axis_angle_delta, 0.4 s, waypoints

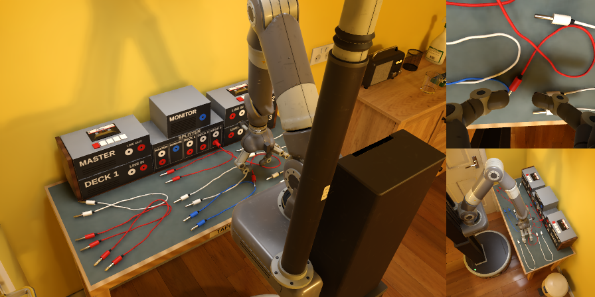R 430 -148 57, 0 -7 -100, -4 -100 7, 31, tips 0 -28 157, 30 125 157, 0 26 160, -30 125 157. Camera -363 570 996, 63 -45 -63, -55 -83 4

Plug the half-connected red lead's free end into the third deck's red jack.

position: 0.1 0.1 -5.0; rotation: -0.04 -0.02 1.00 1.3; gripper: 3.1; thumb: 0.0 0.0 0.0; index: 0.0 -0.1 0.1; middle: 0.0 0.0 0.0; ring: 0.0 -0.1 0.1
